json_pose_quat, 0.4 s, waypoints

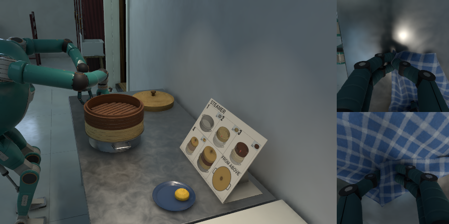R 536 -49 18, 0 1 -100, 69 -73 -1, 22, tips 0 -28 147, 12 12 146, -12 10 147. L 439 95 17, 0 0 -100, 100 10 0, 0, tips 0 7 144, 12 -5 146, -12 -3 146. Base. Camera 304 -1670 764, 35 84 -42, 93 -36 6
{"right": {"position": [0.536, -0.049, 0.018], "rotation": [0.006, -0.929, -0.371, -0.002], "gripper": 0.022, "thumb": [0.000, -0.028, 0.147], "index": [0.012, 0.012, 0.146], "middle": [-0.012, 0.010, 0.147]}, "left": {"position": [0.439, 0.095, 0.017], "rotation": [0.001, 0.671, 0.741, 0.001], "gripper": 0.000, "thumb": [0.000, 0.007, 0.144], "index": [0.012, -0.005, 0.146], "middle": [-0.012, -0.003, 0.146]}, "base": [0.000, 0.000, 0.000]}

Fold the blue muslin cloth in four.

{"right": {"position": [0.540, -0.055, 0.014], "rotation": [-0.001, -0.929, -0.369, -0.001], "gripper": 0.005, "thumb": [0.000, -0.028, 0.145], "index": [0.012, 0.006, 0.146], "middle": [-0.012, 0.001, 0.147]}, "left": {"position": [0.439, 0.097, 0.011], "rotation": [-0.001, 0.671, 0.742, 0.000], "thumb": [0.000, -0.016, 0.130], "index": [0.012, 0.017, 0.134], "middle": [-0.012, 0.017, 0.134]}}
